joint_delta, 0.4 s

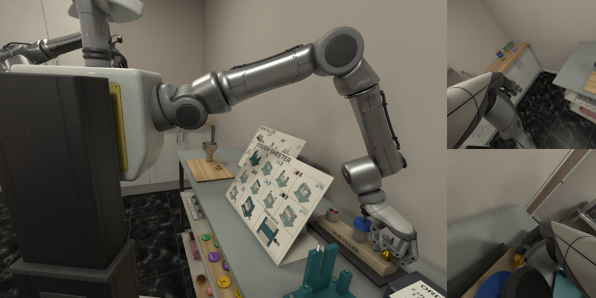R joints 20 118 -110 87 -86 27 -55, -8 -813 72, 1 0 -100, -77 -64 0, 29, tips 15 28 134, 26 73 135, 7 73 135, -11 44 71. L joints 89 74 -46 120 84 -97 65, 592 247 522, 0 0 -100, -100 0 0, 104, tips 9 10 133, 25 -112 135, 7 -113 135, -11 -113 131. Torso joints 767. Base. Camera -494 -376 491, 96 6 -29, 7 -100 4

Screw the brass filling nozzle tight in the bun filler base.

R501498499494523511494491t501504500i500496500m500495500r500500500 B500500500
